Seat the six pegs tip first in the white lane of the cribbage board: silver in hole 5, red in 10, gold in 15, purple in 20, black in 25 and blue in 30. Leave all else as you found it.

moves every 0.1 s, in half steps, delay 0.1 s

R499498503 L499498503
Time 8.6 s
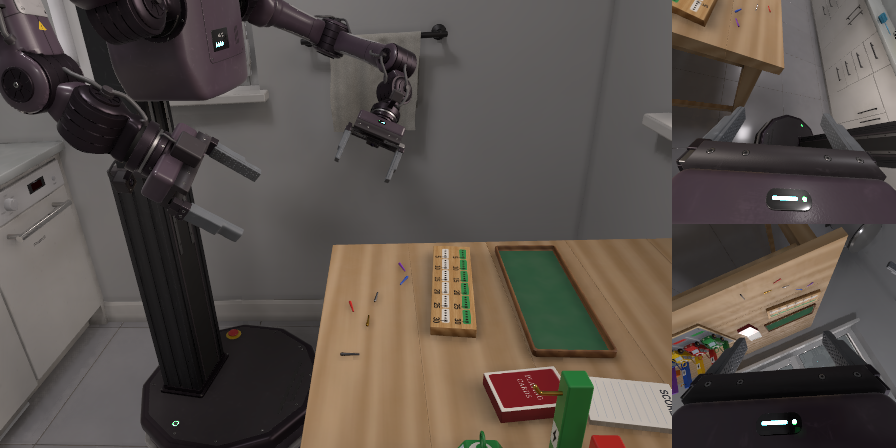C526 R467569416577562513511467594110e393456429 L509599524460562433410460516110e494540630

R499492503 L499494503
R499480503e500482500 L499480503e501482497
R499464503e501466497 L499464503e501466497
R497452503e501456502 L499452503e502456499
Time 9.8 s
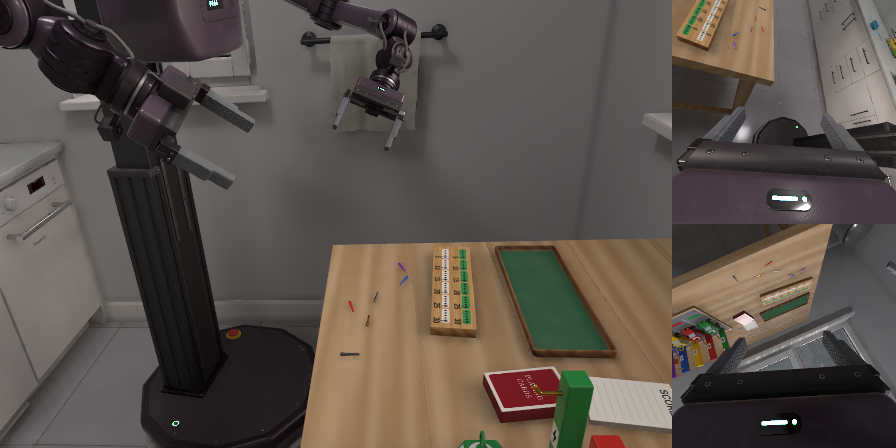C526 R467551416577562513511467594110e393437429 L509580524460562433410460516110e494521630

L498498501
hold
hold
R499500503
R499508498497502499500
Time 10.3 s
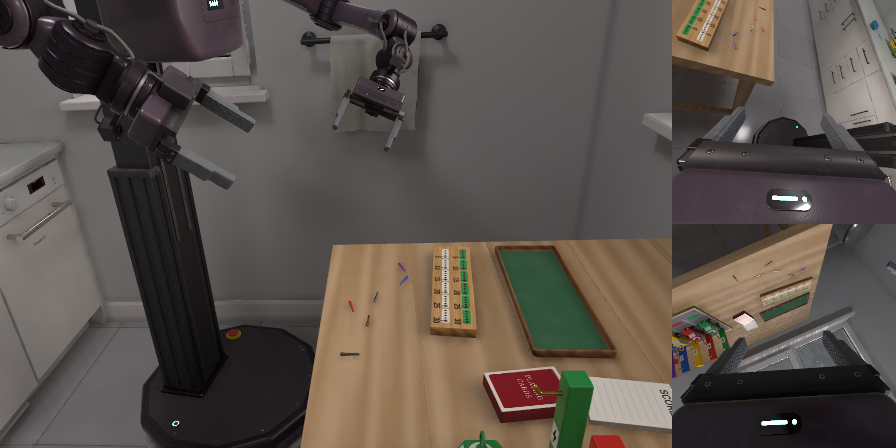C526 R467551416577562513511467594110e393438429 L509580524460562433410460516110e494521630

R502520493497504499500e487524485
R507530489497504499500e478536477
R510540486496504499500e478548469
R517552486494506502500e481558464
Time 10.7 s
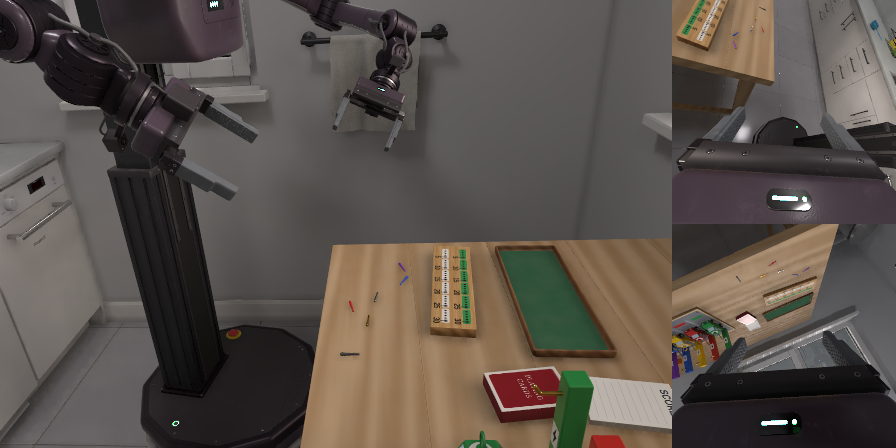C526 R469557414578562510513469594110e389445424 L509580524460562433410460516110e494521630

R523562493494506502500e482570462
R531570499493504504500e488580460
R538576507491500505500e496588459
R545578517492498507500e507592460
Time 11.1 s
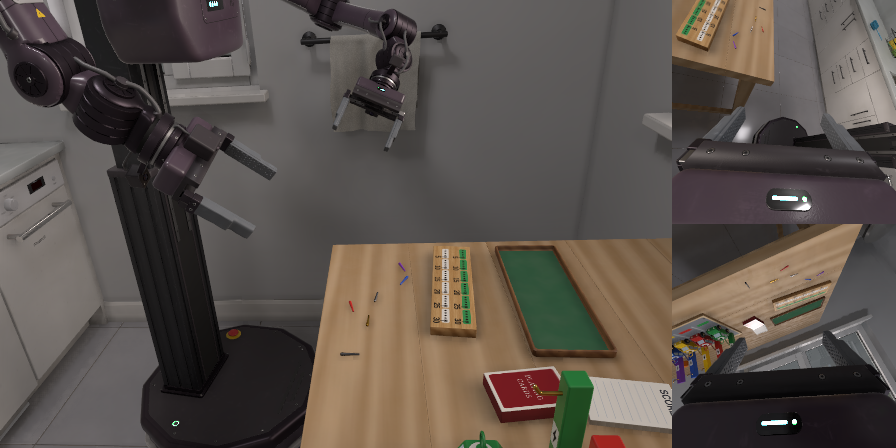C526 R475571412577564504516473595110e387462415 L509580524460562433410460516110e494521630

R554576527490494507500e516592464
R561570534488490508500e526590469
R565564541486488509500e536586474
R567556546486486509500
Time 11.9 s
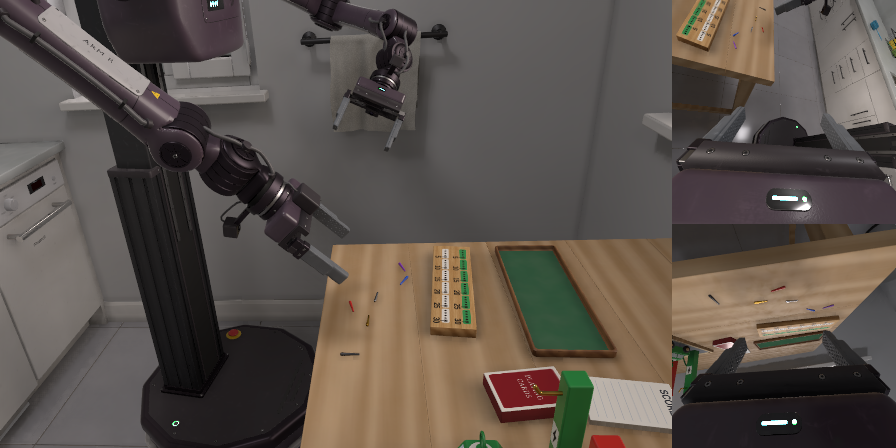C526 R502598428569572504501493600110e403496406 L509580524460562433410460516110e494521630

R534510527490490503500e535524498
R520504519494494502500e529514499
R509500510496496501500
R499500504
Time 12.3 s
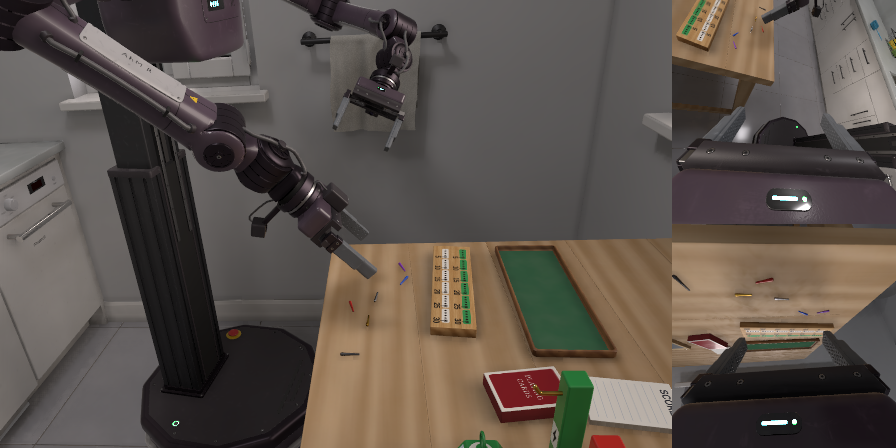C526 R509600433567574504495499600110e409499406 L509580524460562433410460516110e494521630

hold
R499498503
hold
R499500503500494500480
R498502501498480501500
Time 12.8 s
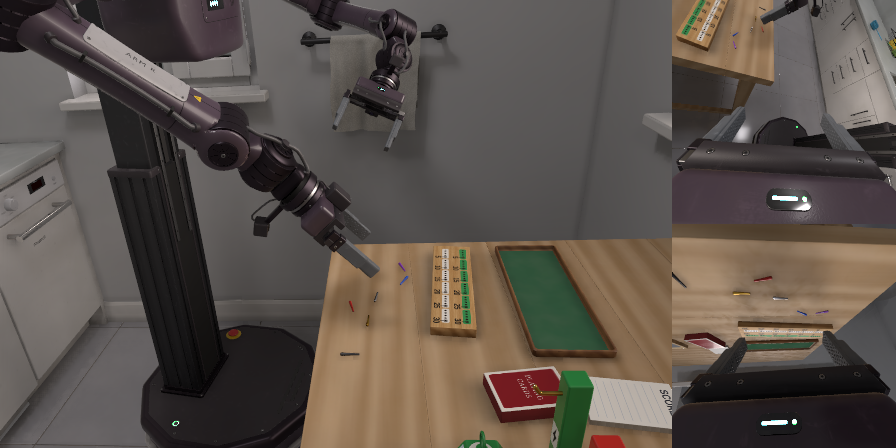C526 R509601433566575505493500600110e409499406 L509580524460562433410460516110e494521630

R500506500498466501460
R500512500501452502500
R501518502501442502460
R502522499503440501468
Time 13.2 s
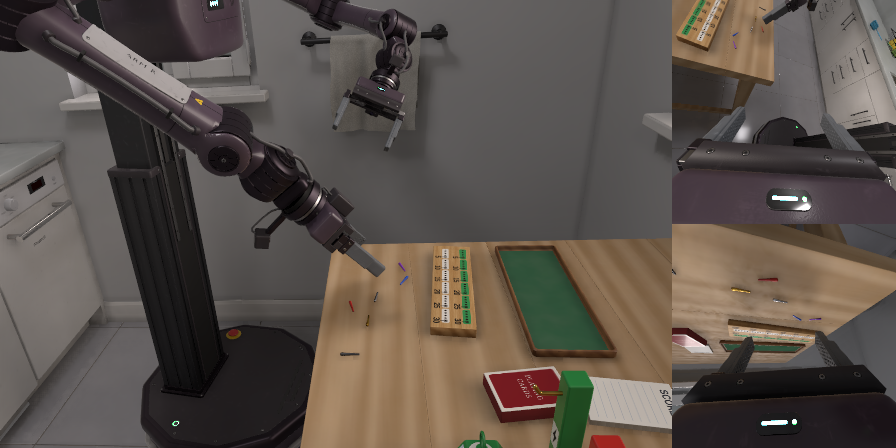C526 R509603433561575523465500593074e411500406 L509580524460562433410460516110e494521630

R502524499504440499462
R503526501503440497500
R501528502505440496477
R501528502507440496500
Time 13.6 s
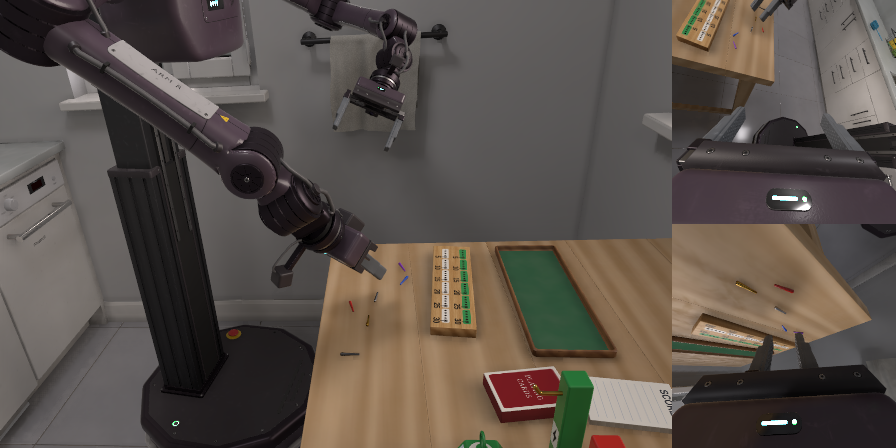C526 R509609432548574547431499572029e419505407 L509580524460562433410460516110e494521630

R501528502509444495500
R501526502508448493500
R500522500506458494500e597520541
R500516500505472496500e570516537
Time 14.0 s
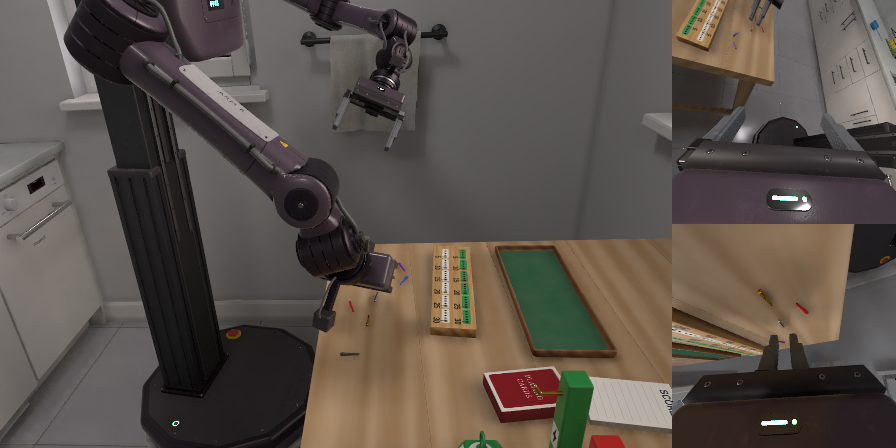C526 R510616432523568570405499533015e443513415 L509580524460562433410460516110e494521630

R498508501501484497500
R497502503
hold
R499498503500500500500
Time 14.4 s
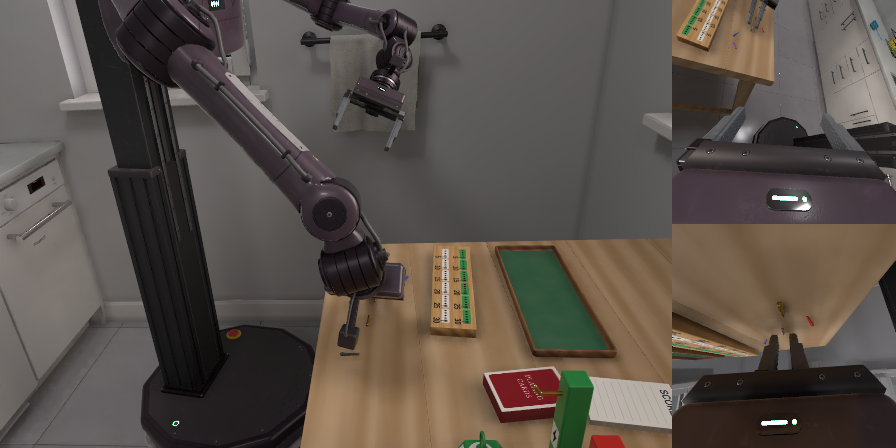C526 R510618432517567573403500522015e448514418 L509580524460562433410460516110e494521631

hold
hold
hold
hold
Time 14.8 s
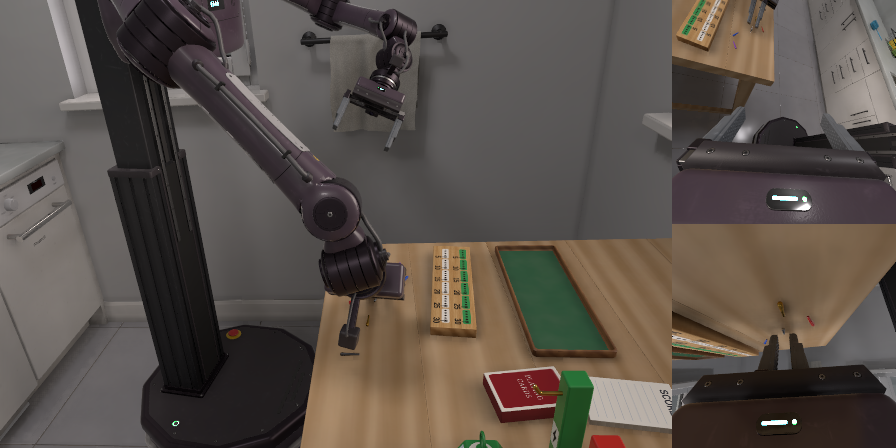C526 R510618432517566573403500522015e448514418 L509580524460562433410460516110e494521630

R495496504
hold
hold
R499496503
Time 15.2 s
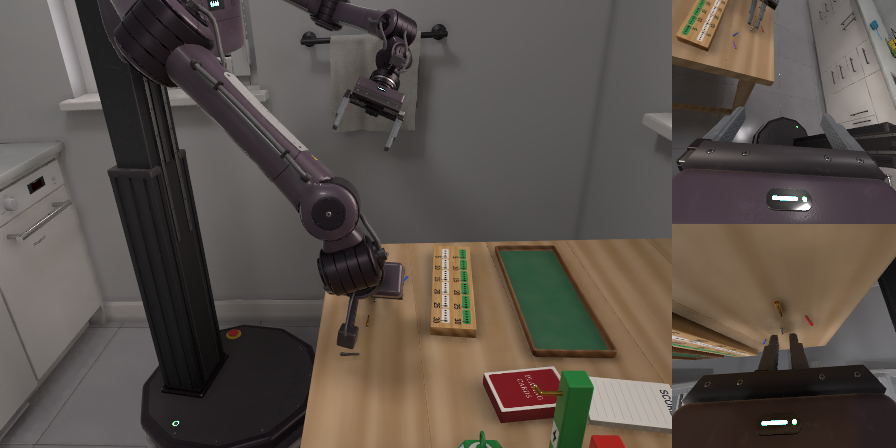C526 R510618432517566573403500522015e448514418 L509580524460562433410460516110e494521630

hold
hold
R498504501
R497510499500498500500
R498510501
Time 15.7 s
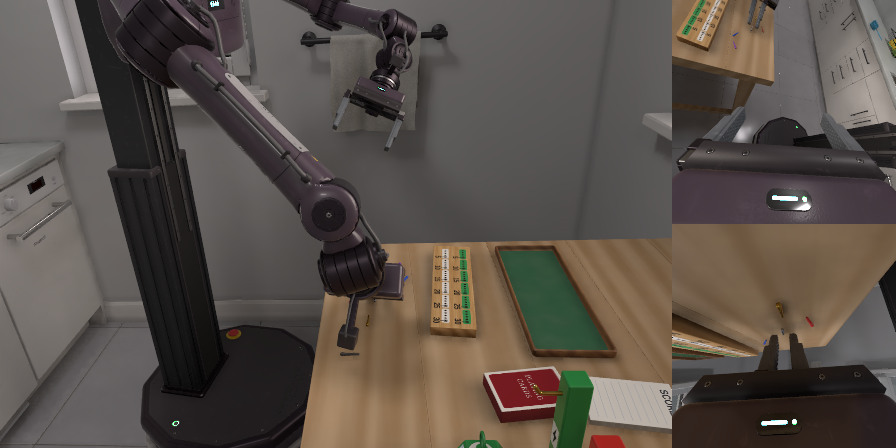C526 R510619432516566573402500522015e449515419 L509580524460562433410460516110e494521630

R499506503
R499504503
hold
hold
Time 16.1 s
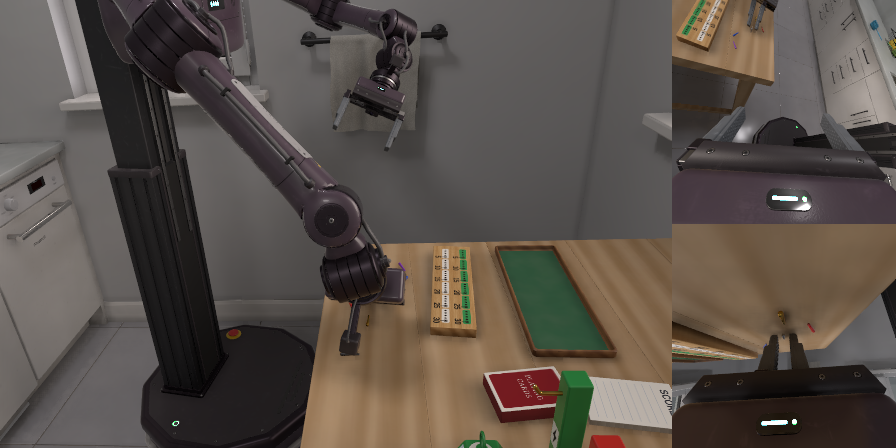C526 R510620432516566573402500521015e449516420 L509580524460562433410460517110e494521630

hold
R498500501500500500485
hold
hold
hold
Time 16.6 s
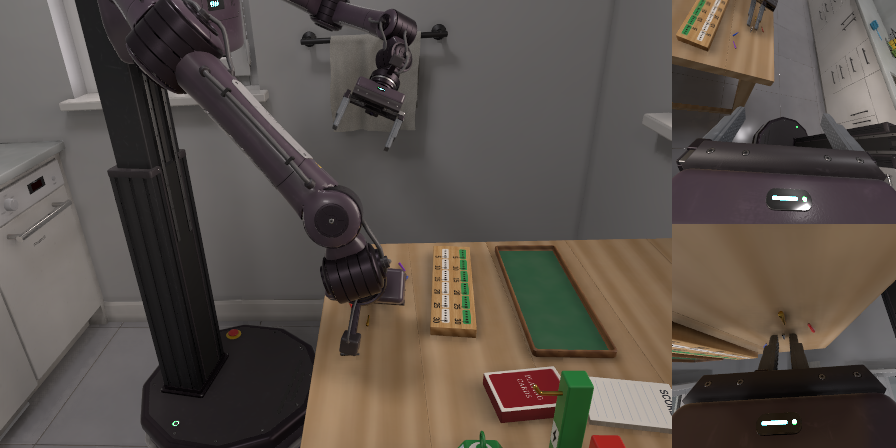C526 R510620432516566573402500521015e450516420 L509580524460562433410460516110e494521630

hold
hold
hold
R497492503499504503500
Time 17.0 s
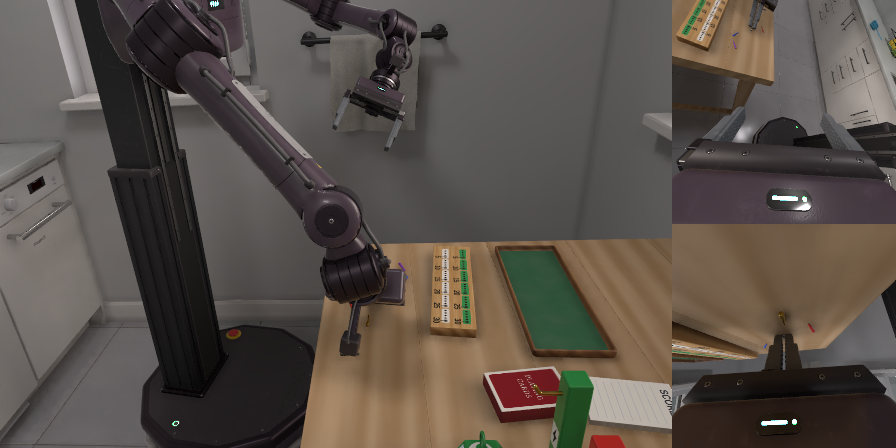C526 R510620432516566573402500521004e450516420 L509580524460562433410460517110e494521630

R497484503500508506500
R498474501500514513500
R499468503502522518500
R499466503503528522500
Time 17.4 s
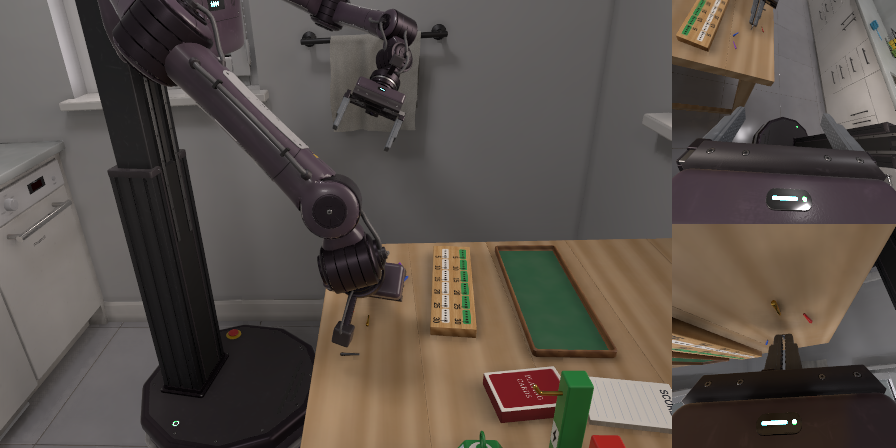C526 R510616432518568572406491532003e446512416 L509580524460562433410460517110e494521630

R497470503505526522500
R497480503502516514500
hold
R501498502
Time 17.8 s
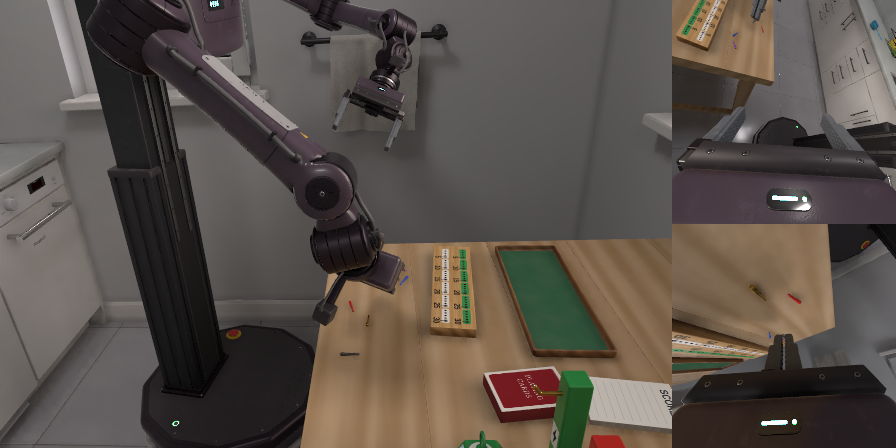C526 R510612432520568570412480544003e442509414 L509580524460562433410460516110e494521630

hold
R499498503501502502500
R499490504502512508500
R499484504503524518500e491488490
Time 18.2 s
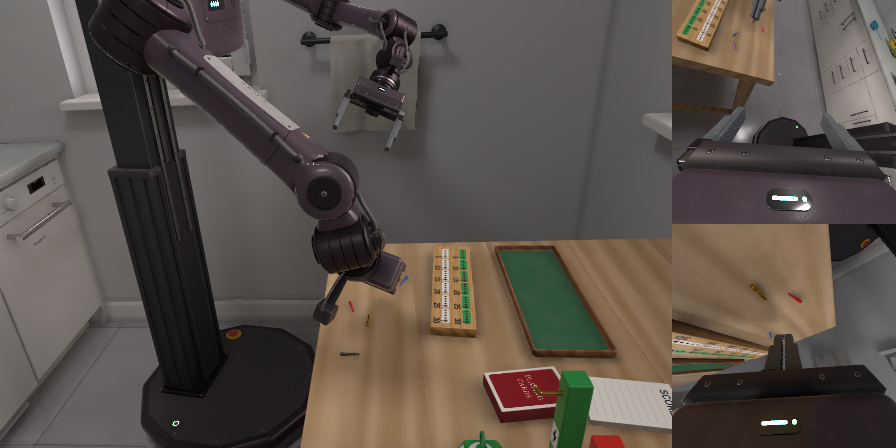C526 R510611432520568570415478547003e442509413 L509580524460562433410460517110e494521630

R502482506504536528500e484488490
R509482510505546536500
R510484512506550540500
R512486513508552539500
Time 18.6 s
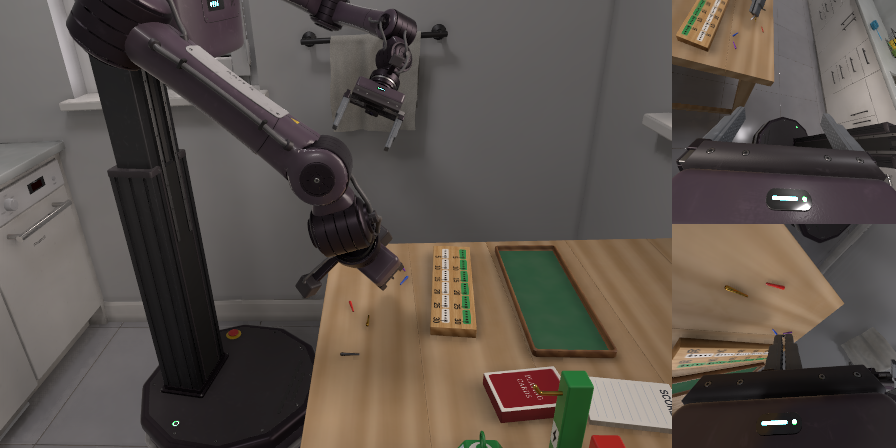C526 R512608433524572565442457569003e437507411 L509580524460562433410460516110e494521630

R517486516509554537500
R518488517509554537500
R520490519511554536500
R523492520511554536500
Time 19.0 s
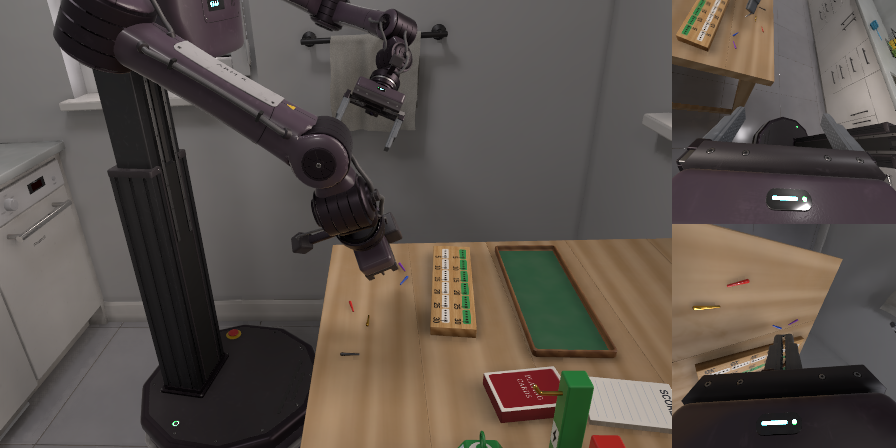C526 R516606436529574560483442580003e434508410 L509580524460562433410460516110e494521630

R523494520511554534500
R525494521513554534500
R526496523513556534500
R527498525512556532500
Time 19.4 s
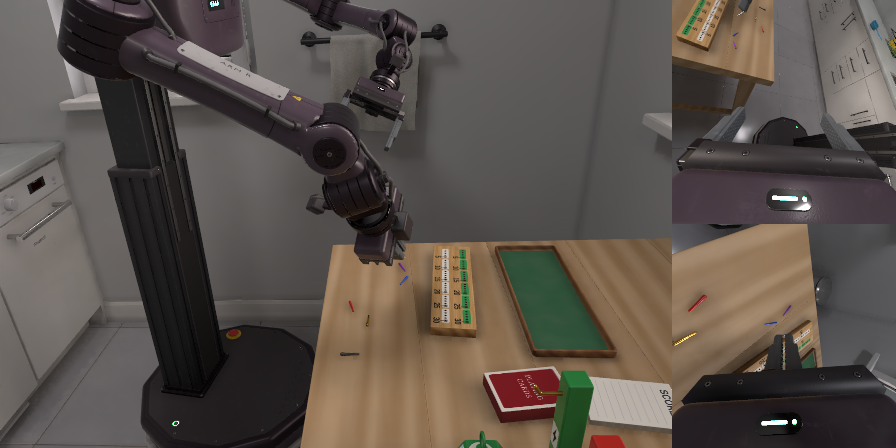C526 R522605440532577555531437571003e434510411 L509580524460562433410460516110e494521630

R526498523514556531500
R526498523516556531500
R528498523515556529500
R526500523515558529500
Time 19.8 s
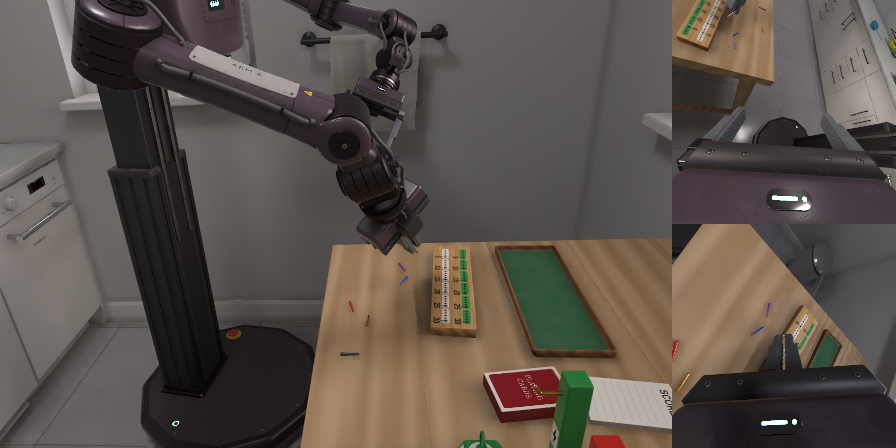C526 R528605445535580549571443542003e435513412 L509580524460562433410460516110e494521630

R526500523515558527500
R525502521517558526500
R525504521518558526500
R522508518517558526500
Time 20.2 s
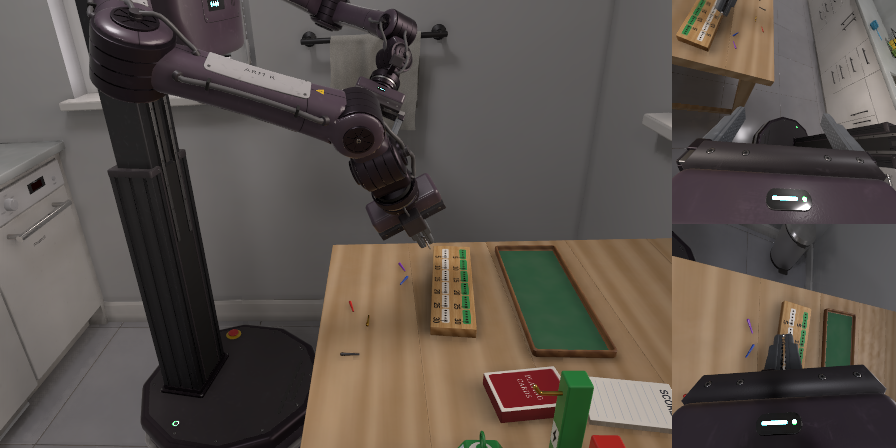C526 R535606450539582541592460493003e438519416 L509580524460562433410460516110e494521630

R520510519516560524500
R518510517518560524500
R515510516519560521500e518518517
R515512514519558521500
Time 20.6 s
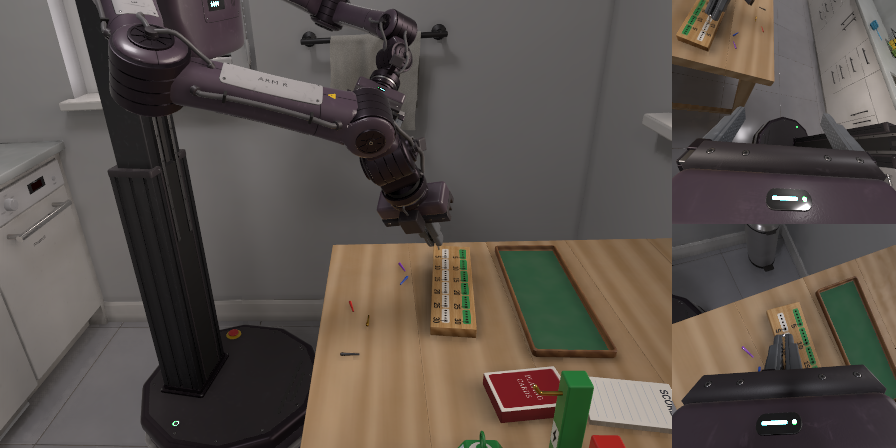C526 R539609454540585534584481449003e441523419 L509580524460562433410460517110e494521630

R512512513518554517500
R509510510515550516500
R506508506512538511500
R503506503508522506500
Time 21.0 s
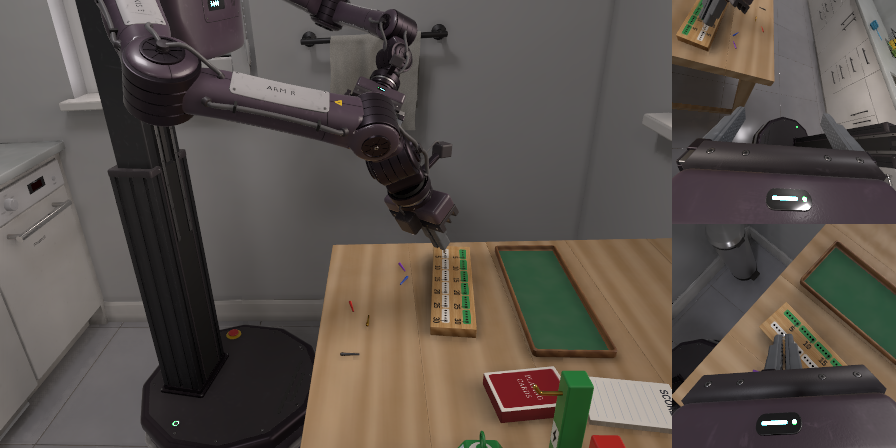C526 R542611456542586529561498420003e442527423 L509580524460562433410460516110e494521630

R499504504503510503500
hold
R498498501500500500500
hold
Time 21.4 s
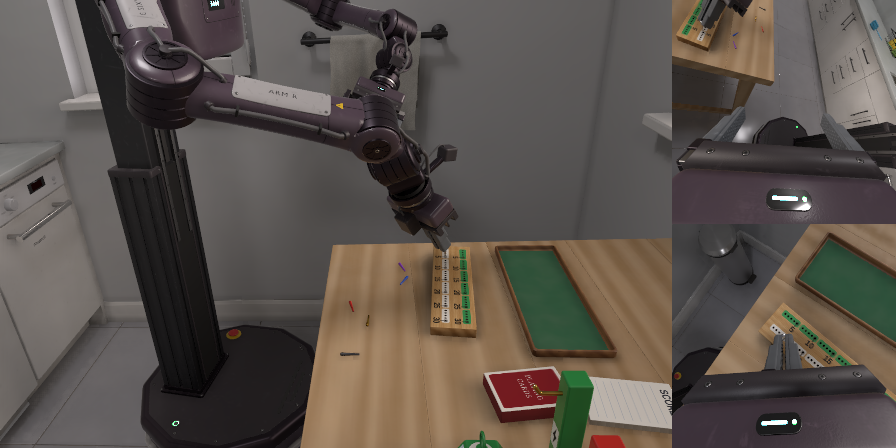C526 R542612456542586529557500418003e443528423 L509580524460562433410460517110e494521630

hold
R497500499
R497502499
R498504501
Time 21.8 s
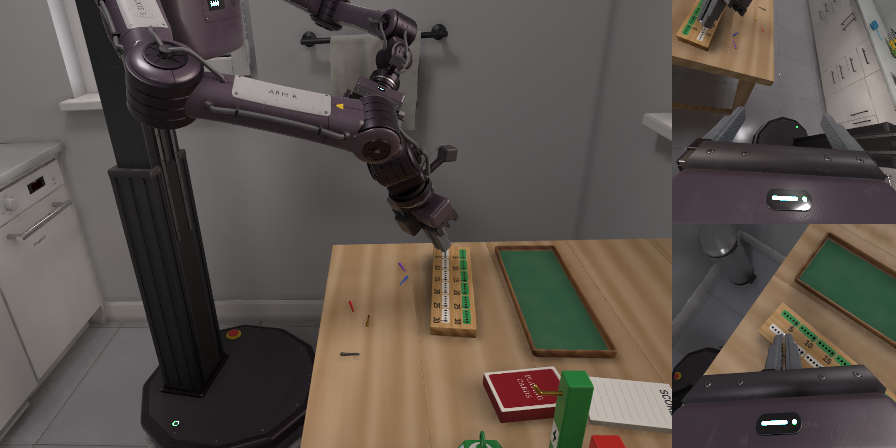C526 R542612456542586529557500418003e443528423 L509580524460562433410460517110e494521630

R499506503
R498506501
R498506501
R496504501
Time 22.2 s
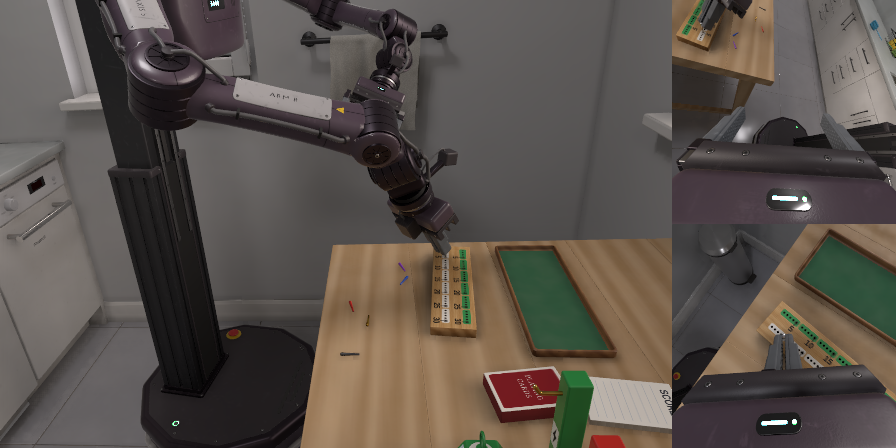C526 R542614456542586529557500418003e443529424 L509580524460562433410460516110e494521630

hold
hold
hold
R498504501
R498512501
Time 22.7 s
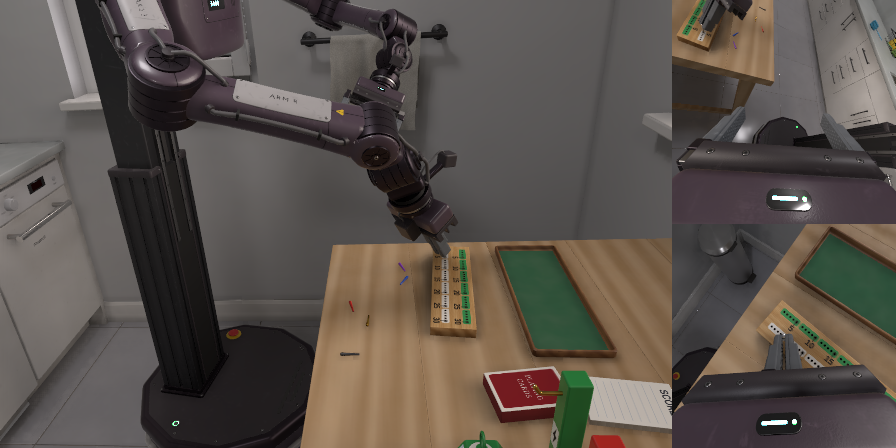C526 R542615456542586529557500418003e443529424 L509580524460562433410460517110e494521630

R498516501
R498520501
R498522501
hold
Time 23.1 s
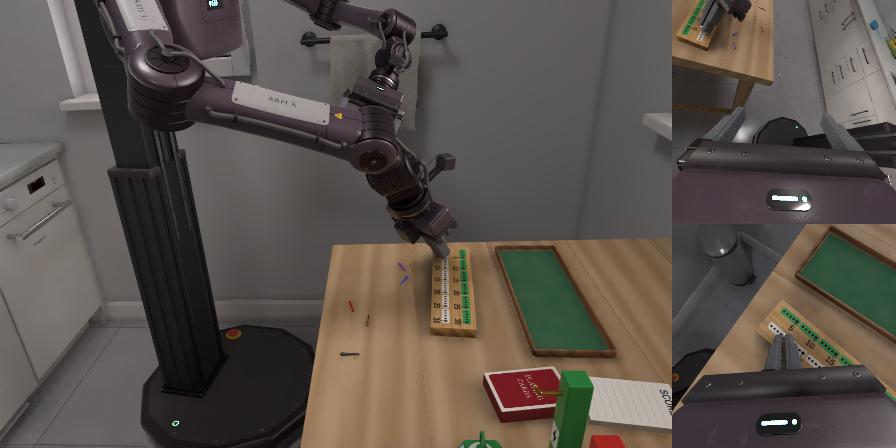C526 R542616456543585530557500418004e443530425 L509580524460562433410460517110e494521630

R498518501
R498516501
R498508501
R498500501
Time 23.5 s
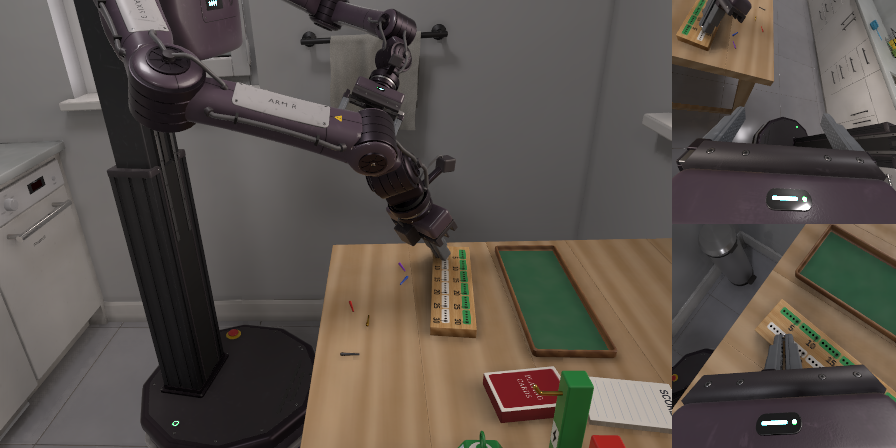C526 R542616456543585530557500418003e443530425 L509580524460562433410460517110e494521630

R498494501
R498490501
hold
R499492503
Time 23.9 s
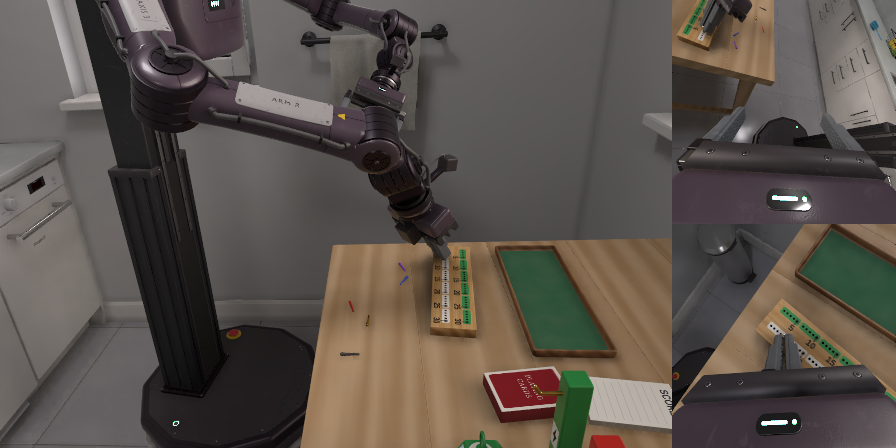C526 R542616456541586529557500418003e443530424 L510580524460562433410460516110e494521630

hold
L499500503
hold
hold
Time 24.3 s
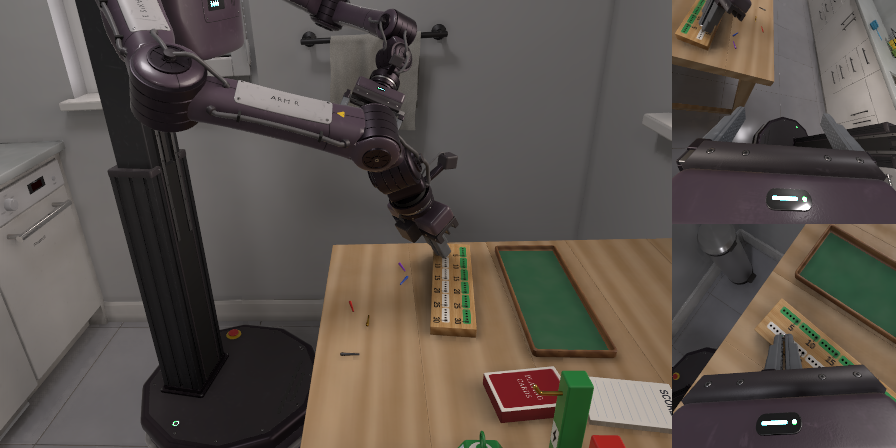C526 R542615456542586529557500418003e443529424 L509580524460562433410460517110e494521630

R498496501
R497496499
hold
hold
hold
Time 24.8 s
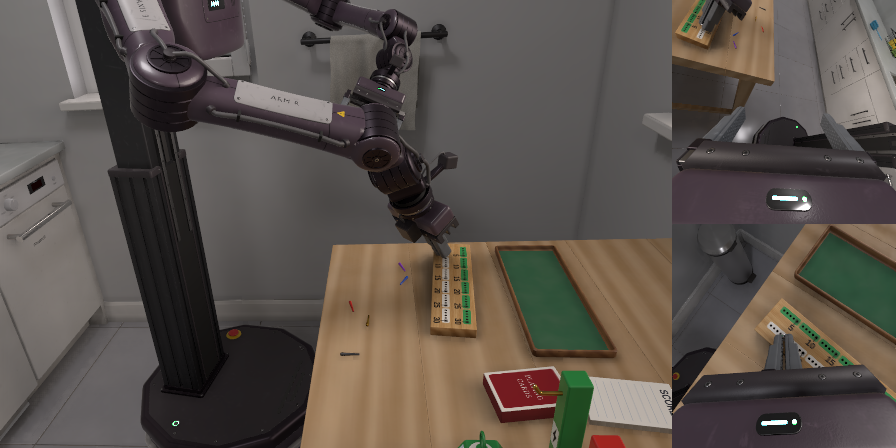C526 R542615455542586529557500418003e443529424 L509580524460562433410460517110e494521630

R498502501500500500510
R498506501500500500511
hold
hold
hold
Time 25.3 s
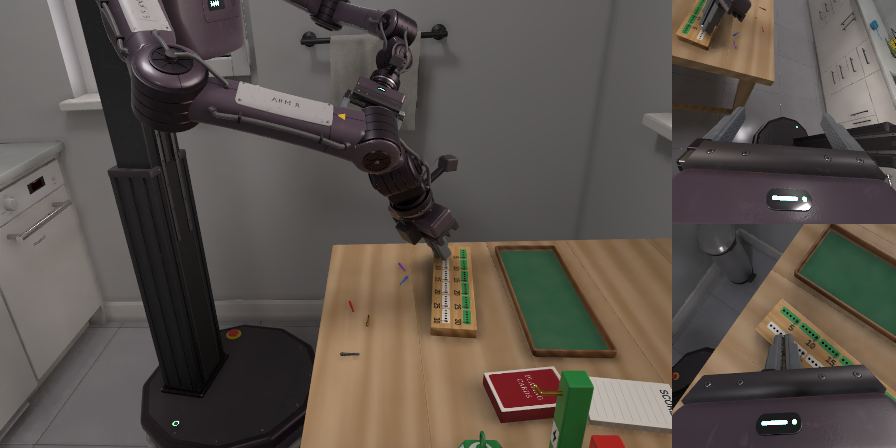C526 R542616455542586529557500418009e444530425 L509580524460562433410460516110e494521630

hold
hold
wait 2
R499492503
R496484501497500499500
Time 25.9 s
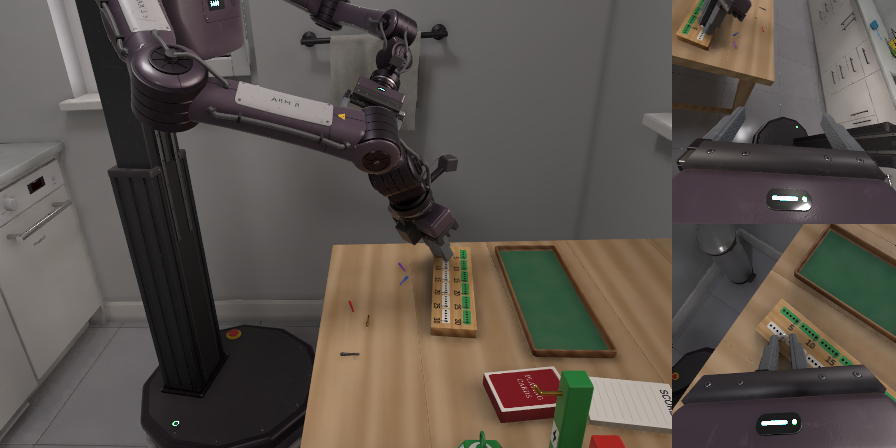C526 R542616456542586529557500418014e443529424 L509580524460562433410460516110e494521630

R492478496487494493500
R486474494476486489500 L496498501
R475476487460480487500
R464480480448476487500
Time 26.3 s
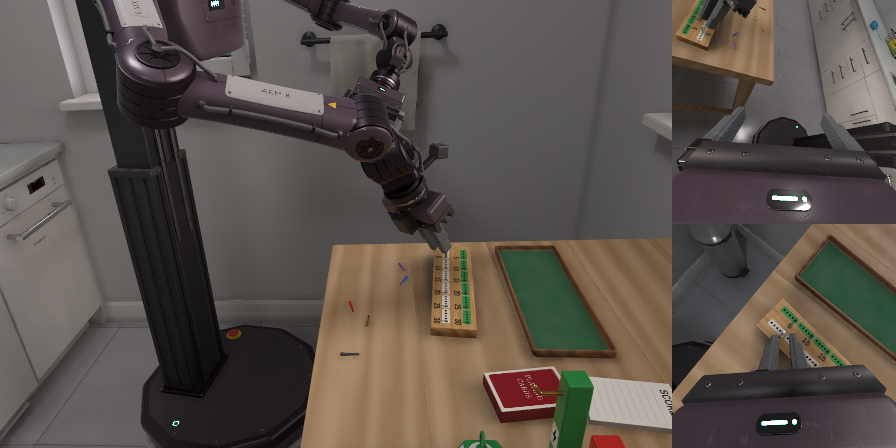C526 R540611454546587517564481425014e439526420 L509580524460562433410460517110e494521631

R456484474443474491500
R449488470440476496500
R443492465440476502500
R438496463440476508500e497482490
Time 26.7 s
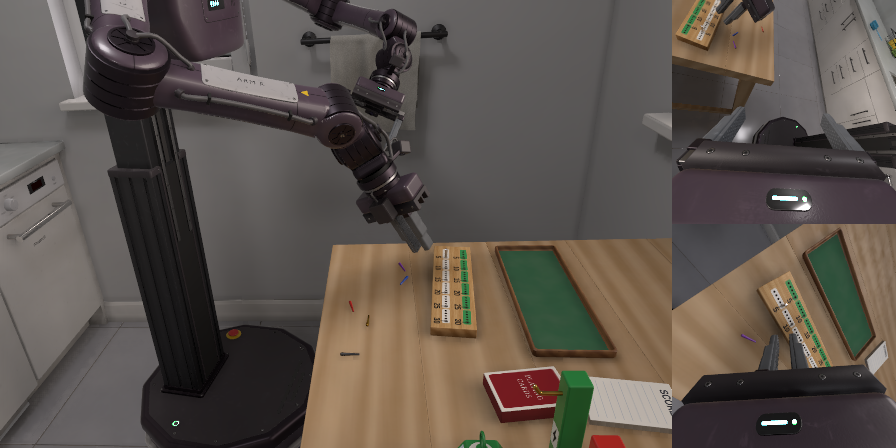C526 R529608447548587487575451455014e433522416 L509580524460562433410460516110e494521631

R438498461440478516500
R437500459442480522500
R438502461446482527500
R438506463447484533500
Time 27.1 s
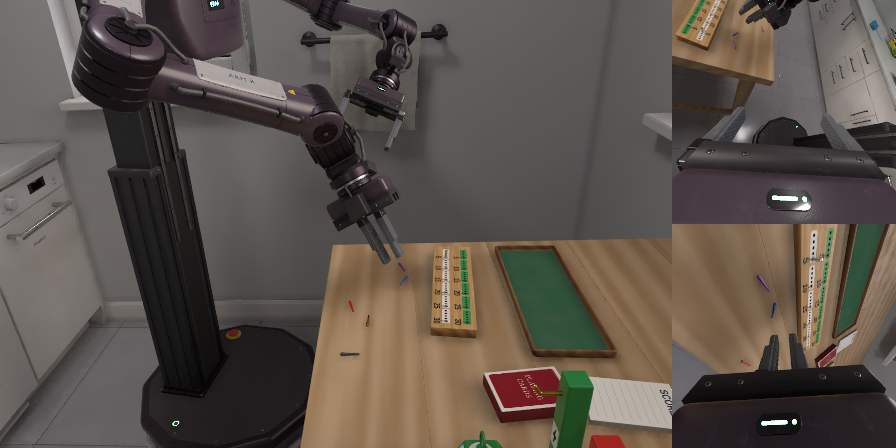C526 R517608439542582461585450486014e433520415 L509580524460562433410460517110e494521630

R441516464449484539500
R446522467453486544500
R456526472459490544500e518576559
R462530478469492541500e502578562
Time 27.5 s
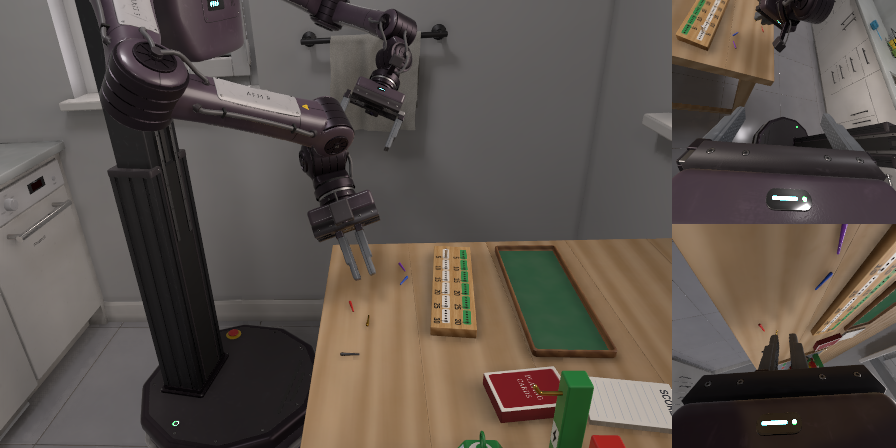C526 R505611431525573436597477512014e437528420 L509580524460562433410460516110e494521630

R468530485479494534500e498558549
R476524491488498523500e501532531
R486512496495500510500
hold
